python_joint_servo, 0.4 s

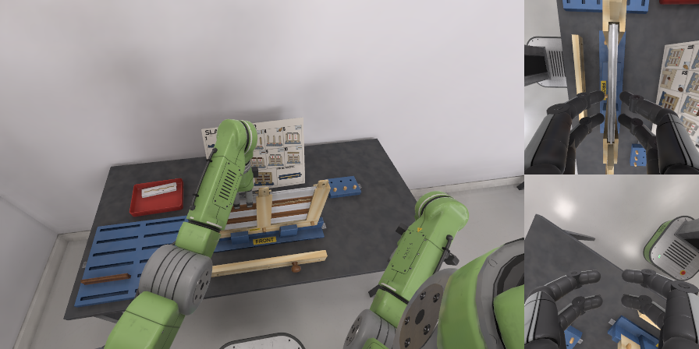R joints 46 -26 53 83 122 137 -45, 300 -463 918, -5 -11 -99, -58 82 -6, 25, tips 18 -20 131, 18 20 131, -18 20 130, -18 -20 131. L joints -26 7 62 40 125 140 -28, 524 -14 1002, 0 1 -100, 100 0 0, 20, tips 18 18 146, 18 -18 147, -18 -18 147, -18 18 147. Torso joints 799. Base. Head -9 52. Camera 108 -13 1639, 61 -9 -78, -15 -99 0
right.servo_j([0.799, -0.460, 0.922, 1.453, 2.122, 2.389, -0.778])
right.gripper.move(0.025)
right.move_thumb(0.018, -0.020, 0.131)
right.move_index(0.018, 0.020, 0.131)
right.move_middle(-0.018, 0.020, 0.130)
right.move_ring(-0.018, -0.020, 0.131)
left.servo_j([-0.450, 0.118, 1.079, 0.702, 2.188, 2.440, -0.497])
left.gripper.move(0.020)
left.move_thumb(0.018, 0.018, 0.146)
left.move_index(0.018, -0.018, 0.147)
left.move_middle(-0.018, -0.018, 0.147)
left.move_ring(-0.018, 0.018, 0.147)
torso.move(0.799)
base.move(0.000, 0.000, 0.000)
head.move(-0.150, 0.900)

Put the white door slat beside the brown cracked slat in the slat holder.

right.servo_j([0.799, -0.459, 0.921, 1.452, 2.123, 2.388, -0.778])
right.move_thumb(0.018, -0.021, 0.130)
right.move_middle(-0.018, 0.019, 0.131)
left.servo_j([-0.482, 0.184, 1.214, 0.577, 2.061, 2.600, -0.593])
left.move_thumb(0.018, 0.017, 0.146)
